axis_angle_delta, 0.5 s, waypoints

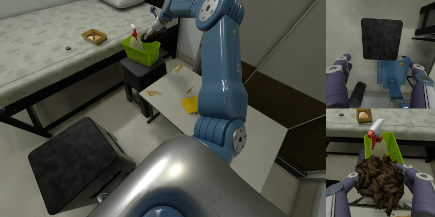R 725 -553 747, 68 4 -73, 10 -99 3, 73, tips 0 -48 146, 12 39 147, -12 44 147. L 546 225 856, 0 0 -100, 0 -100 0, 126, tips 0 75 145, 12 -74 147, -12 -74 147. Camera 121 -49 1121, 36 -38 -85, -71 -71 1

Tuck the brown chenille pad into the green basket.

right position: 5.1 -1.7 -2.3; rotation: -0.16 -0.06 -0.98 18.1; gripper: 5.4; thumb: 0.0 0.8 0.0; index: 0.0 -0.5 0.0; middle: 0.0 -0.8 0.0
left position: 0.0 0.0 0.0
